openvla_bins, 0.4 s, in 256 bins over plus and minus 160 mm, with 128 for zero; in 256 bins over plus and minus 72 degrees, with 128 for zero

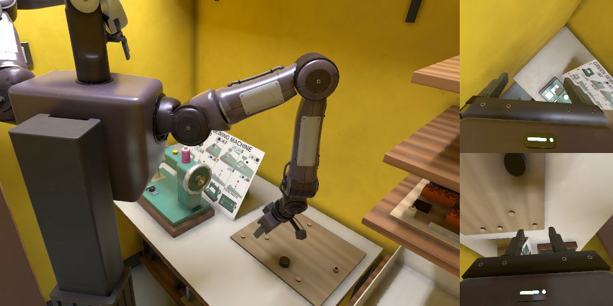R 111 259 1013, -36 61 71, -73 30 -62, 48. L -469 -394 1218, 0 62 78, 99 10 -7, 110. Base. Camera 822, 6 -87 -48

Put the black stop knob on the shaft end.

165 155 118 107 136 111 110 128 128 128 128 128 128 255 128 128 128
